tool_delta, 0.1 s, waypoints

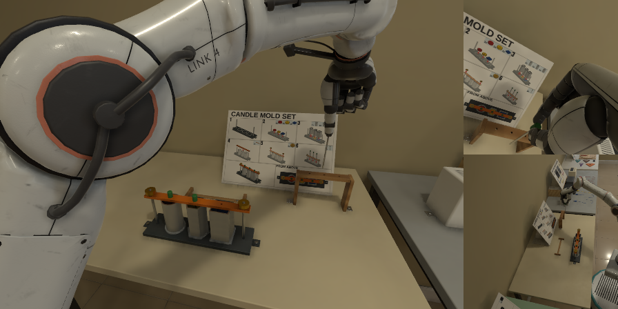R 264 198 556, 4 100 4, 49 -6 87, 0, tips 21 51 175, 23 79 177, 9 64 89, -15 61 79, -31 60 72. Base. Camera 495, -1 44 90, 100 2 0

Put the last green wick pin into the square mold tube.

R535460491501501494500t505532487i506469486m500499500r500501500l501499500 B500500500
